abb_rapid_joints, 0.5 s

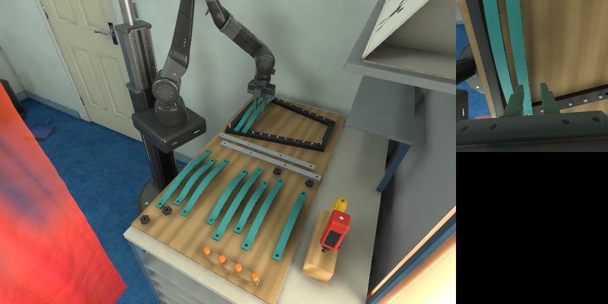R joints -49 28 100 1 52 121, 377 270 100, -1 0 -100, 95 30 0, 27. Torso joints 484. Base. Camera 1010 -538 745, -53 52 -67, 69 72 1
MoveAbsJ [-49.2,28.3,100.0,0.5,51.6,121.3], vmax, fine, tool0;
g_MoveTo 27.2;
Set_torso [483.9];
Set_base [0.0,0.0,0.0];

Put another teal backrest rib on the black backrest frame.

MoveAbsJ [-31.8,29.0,99.0,0.3,52.0,104.1], vmax, fine, tool0;
g_MoveTo 37.3;
Set_base [0.0,-0.1,0.0];
